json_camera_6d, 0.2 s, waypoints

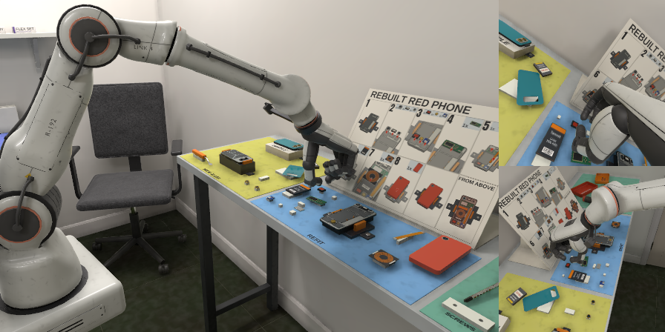R 199 51 999, 1 94 35, 87 -18 46, 3, tips 24 49 154, 25 85 157, 9 62 105, -14 57 94, -30 55 85. Camera 433, -2 -93 -35
{"arm": {"position": [0.199, 0.051, 0.999], "rotation": [-0.494, -0.304, 0.815, 0.870, -0.181, 0.460], "gripper": 0.003, "thumb": [0.024, 0.049, 0.154], "index": [0.025, 0.085, 0.157], "middle": [0.009, 0.062, 0.105], "ring": [-0.014, 0.057, 0.094], "little": [-0.030, 0.055, 0.085]}}

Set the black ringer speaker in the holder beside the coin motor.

{"arm": {"position": [0.198, 0.053, 1.001], "rotation": [-0.494, -0.304, 0.815, 0.870, -0.181, 0.459], "gripper": 0.003, "thumb": [0.024, 0.049, 0.154], "index": [0.026, 0.085, 0.157], "middle": [0.009, 0.062, 0.106], "ring": [-0.014, 0.057, 0.094], "little": [-0.031, 0.056, 0.084]}}
